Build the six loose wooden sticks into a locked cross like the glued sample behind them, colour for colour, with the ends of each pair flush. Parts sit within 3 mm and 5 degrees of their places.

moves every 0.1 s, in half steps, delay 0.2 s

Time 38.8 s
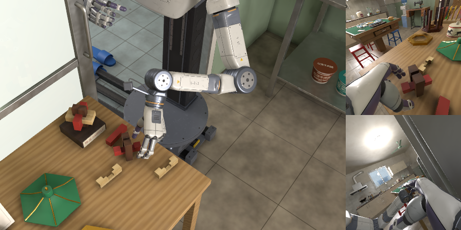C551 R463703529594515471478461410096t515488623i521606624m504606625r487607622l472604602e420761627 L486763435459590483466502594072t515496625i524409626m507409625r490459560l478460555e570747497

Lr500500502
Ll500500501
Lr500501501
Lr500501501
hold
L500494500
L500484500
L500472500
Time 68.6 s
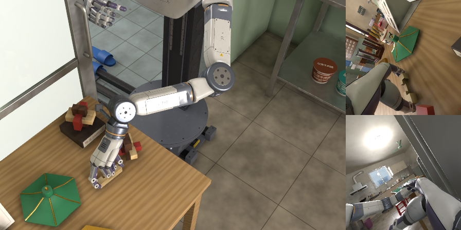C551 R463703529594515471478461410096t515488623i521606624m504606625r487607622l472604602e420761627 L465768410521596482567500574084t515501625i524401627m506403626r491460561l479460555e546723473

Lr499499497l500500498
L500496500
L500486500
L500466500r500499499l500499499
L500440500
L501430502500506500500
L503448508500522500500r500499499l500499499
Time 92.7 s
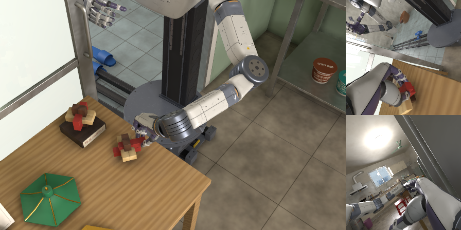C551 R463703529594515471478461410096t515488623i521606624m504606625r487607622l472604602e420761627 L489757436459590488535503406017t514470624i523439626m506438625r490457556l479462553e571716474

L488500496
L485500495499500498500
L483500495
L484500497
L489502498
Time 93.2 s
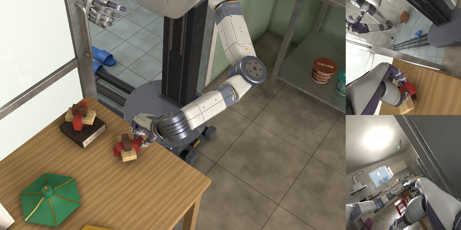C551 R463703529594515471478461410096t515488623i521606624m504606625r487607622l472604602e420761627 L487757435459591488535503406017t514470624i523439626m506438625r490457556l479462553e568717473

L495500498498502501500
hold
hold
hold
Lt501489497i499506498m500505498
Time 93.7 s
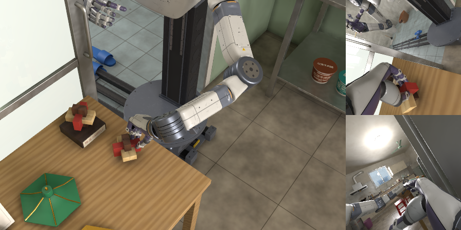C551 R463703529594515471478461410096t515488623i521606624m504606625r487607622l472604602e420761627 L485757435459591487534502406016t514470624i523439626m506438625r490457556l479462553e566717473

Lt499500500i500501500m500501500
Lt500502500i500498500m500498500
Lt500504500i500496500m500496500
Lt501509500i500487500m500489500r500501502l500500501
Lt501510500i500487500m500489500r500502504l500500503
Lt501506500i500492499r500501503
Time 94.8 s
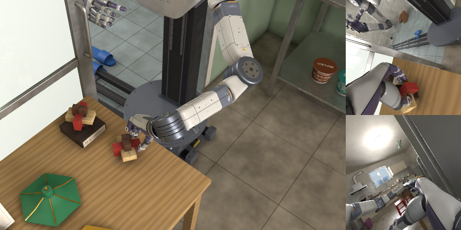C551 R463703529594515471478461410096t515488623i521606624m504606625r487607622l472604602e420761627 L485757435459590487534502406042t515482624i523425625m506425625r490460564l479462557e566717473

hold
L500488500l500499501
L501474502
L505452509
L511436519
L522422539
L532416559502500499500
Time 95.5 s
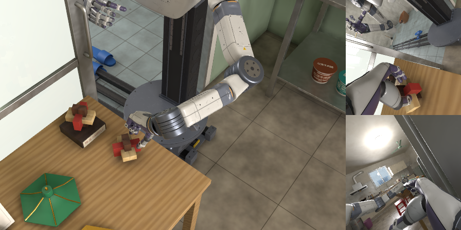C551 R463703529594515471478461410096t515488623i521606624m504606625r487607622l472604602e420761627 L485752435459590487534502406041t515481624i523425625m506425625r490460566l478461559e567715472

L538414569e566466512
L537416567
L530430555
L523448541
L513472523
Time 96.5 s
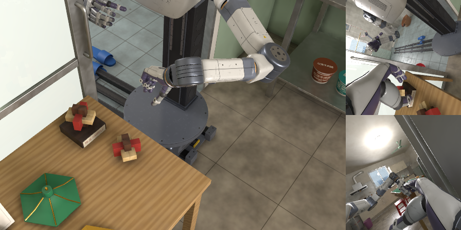C551 R463703529594515471478461410096t515488623i521606624m504606625r487607622l472604602e420761627 L495725455460591487534502406041t515481624i523425625m506425625r490460566l478461559e584705476

hold
hold
hold
hold
hold
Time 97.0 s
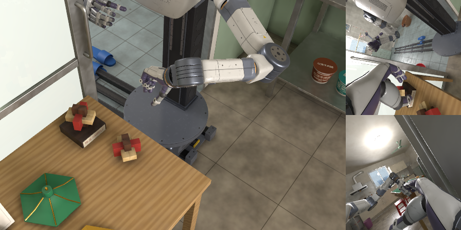C551 R463703529594515471478461410096t515488623i521606624m504606625r487607622l472604602e420761627 L495725455460591488534502406041t515481624i523425625m506425625r490460566l478461559e584705476

hold
hold
hold
hold
hold
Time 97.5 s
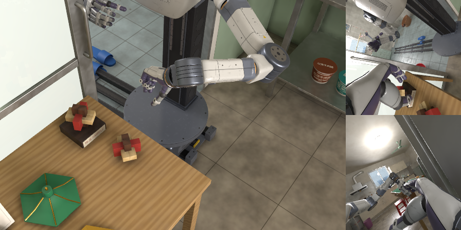C551 R463703529594515471478461410096t515488623i521606624m504606625r487607622l472604602e420761627 L495725455460591488534502406041t515481624i523425625m506425625r490460566l478461559e584705476

done
